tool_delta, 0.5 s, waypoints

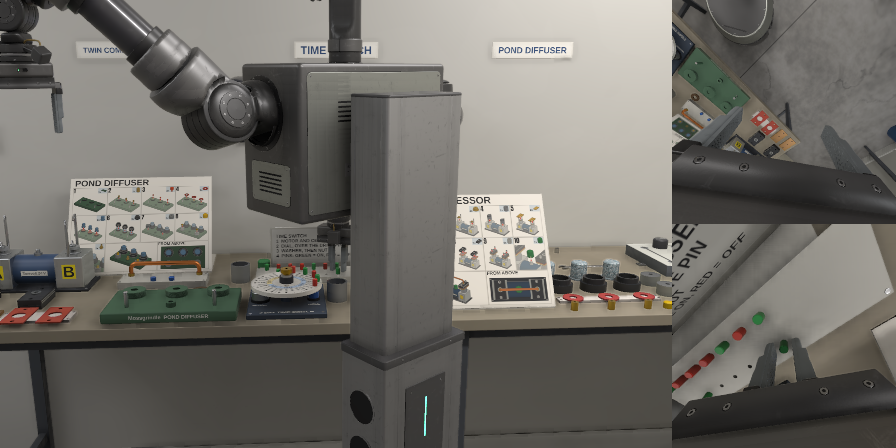R 5 548 1777, 0 100 0, 94 0 -35, 23. L -584 107 1229, 0 100 0, -76 0 -64, 110. Base. Camera 587, 0 23 97, 100 0 0

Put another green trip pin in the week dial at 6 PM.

R500500505500500500477 L500500500 B500500500
